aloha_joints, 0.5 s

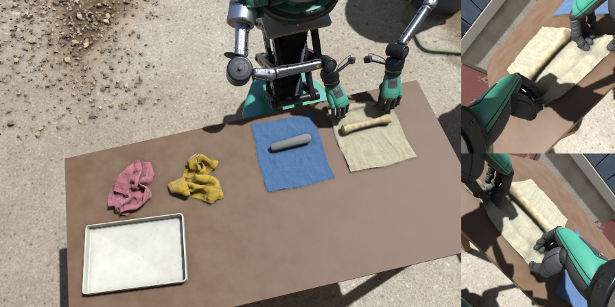R joints 75 24 -92 112 30 -79 79, 437 56 815, 1 0 -100, 97 26 1, 28, tips 15 24 125, 21 67 126, 4 67 125, -13 67 122, -28 69 109. L joints 70 78 -86 126 43 -46 49, 448 234 812, 0 -1 -100, -96 27 0, 1, tips 17 -45 118, 21 -59 122, 4 -63 123, -13 -64 121, -28 -66 110. Torso joints 226. Base. Camera 1146 -445 2154, -42 3 -91, 21 97 -7
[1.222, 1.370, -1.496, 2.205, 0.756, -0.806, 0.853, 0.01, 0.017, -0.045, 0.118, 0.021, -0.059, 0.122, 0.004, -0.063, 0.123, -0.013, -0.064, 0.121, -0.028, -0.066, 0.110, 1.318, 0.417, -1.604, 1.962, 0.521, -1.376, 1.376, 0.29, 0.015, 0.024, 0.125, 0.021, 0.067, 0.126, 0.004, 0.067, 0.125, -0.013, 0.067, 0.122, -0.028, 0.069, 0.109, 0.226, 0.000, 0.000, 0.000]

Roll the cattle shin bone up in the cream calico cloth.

[1.222, 1.351, -1.495, 2.183, 0.763, -0.808, 0.846, 0.00, 0.018, -0.058, 0.114, 0.020, -0.048, 0.120, 0.004, -0.056, 0.123, -0.013, -0.057, 0.121, -0.028, -0.060, 0.110, 1.316, 0.410, -1.603, 1.937, 0.520, -1.364, 1.367, 0.07, 0.015, 0.035, 0.125, 0.021, 0.054, 0.126, 0.004, 0.056, 0.126, -0.013, 0.057, 0.122, -0.028, 0.059, 0.109, 0.226, 0.000, 0.000, 0.000]
